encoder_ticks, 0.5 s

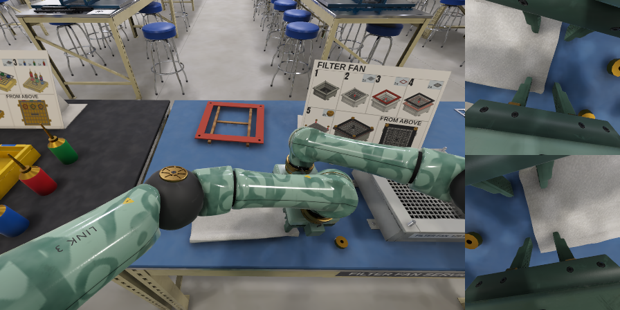R joints 75 34 -90 88 104 -92 -101, 488 -163 16, -6 5 -100, -7 100 6, 42. L joints 75 -24 -100 58 95 -100 121, 392 -174 16, 13 7 -99, 6 -100 -6, 42. Torso joints 334. Base. Head 0 46. Camera 148 0 551, 69 0 -72, 0 -100 0
2906,2433,1029,3051,3234,998,894,42,2897,1778,915,2713,3134,914,3423,42,334,0,0,2048,2049,2572

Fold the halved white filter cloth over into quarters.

2898,2430,1030,3042,3224,1007,886,42,2875,1779,931,2702,3110,908,3412,42,334,0,0,2048,2048,2572
